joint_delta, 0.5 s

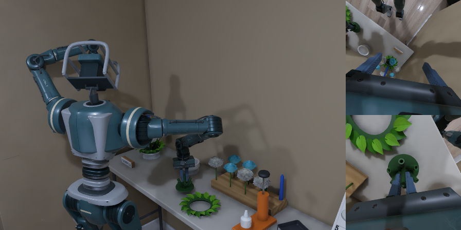R joints 86 57 -124 115 -111 57 -153, 359 -261 83, 1 0 -100, -61 79 0, 13. L joints -10 139 43 101 143 -99 40, 339 241 575, 0 0 -100, 0 100 0, 110. Torso joints 487. Base. Camera -1134 -1040 1037, 82 46 -33, 47 -88 -5

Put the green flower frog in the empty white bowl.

R533436573422596566630487 B500500500
